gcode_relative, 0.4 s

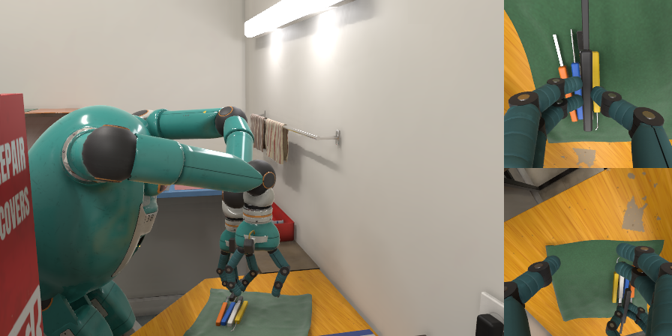R 442 -359 849, -1 0 -100, -99 16 1, 61, tips 0 -39 145, 12 39 147, -12 38 147. L 393 -167 771, 0 2 -100, 96 -29 0, 7, tips 0 11 145, 12 -14 146, -12 -12 147. Base. Camera 450 -1302 1276, -2 98 -18, 100 2 0

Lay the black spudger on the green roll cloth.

T1 G91 G1 X0.0 Y0.0 Z0.0 A0.0 B0.0 C0.0 S61.3
T2 G91 G1 X-5.3 Y-21.3 Z-14.4 A-0.5 B0.2 C6.7 S0.0
